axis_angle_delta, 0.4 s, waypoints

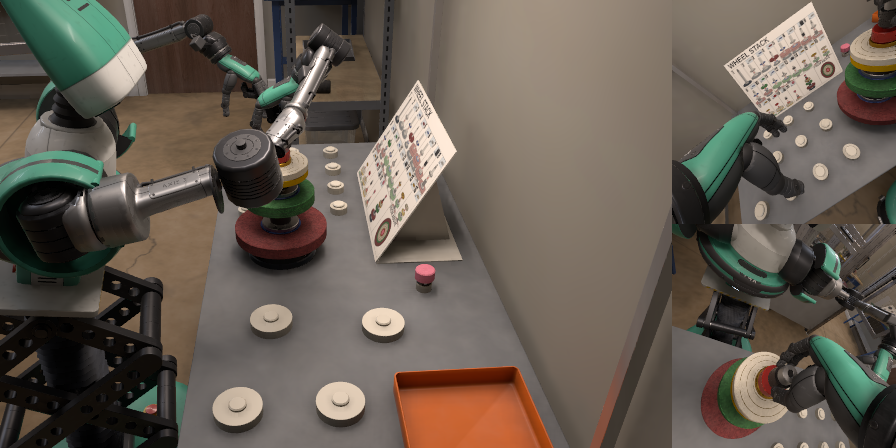R 443 61 1048, -1 0 -100, -91 42 0, 28, tips 15 25 124, 24 68 125, 6 69 125, -10 41 58, -21 40 52. L 408 354 998, -4 -16 -99, -97 26 0, 80, tips 15 1 124, 24 -94 125, 6 -95 125, -10 -40 66, -22 -39 59. Base. Camera 300 -1087 1574, 19 82 -53, 97 -22 0

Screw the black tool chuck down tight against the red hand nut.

right position: 0.0 0.1 0.0; rotation: 0.00 -0.02 -1.00 45.6; gripper: 1.3; thumb: 0.3 3.4 -1.3; index: -0.3 -1.7 -0.5; middle: -0.1 -1.5 -0.6; ring: 0.0 0.1 -0.1; little: 0.0 0.1 -0.1
left position: 0.0 0.0 0.0; gripper: 8.0; thumb: 0.0 0.0 0.0; index: 0.0 0.0 0.0; middle: 0.0 0.0 0.0; ring: 0.0 0.0 0.0; little: 0.0 0.0 0.0
base: 0.0 0.0 0.0
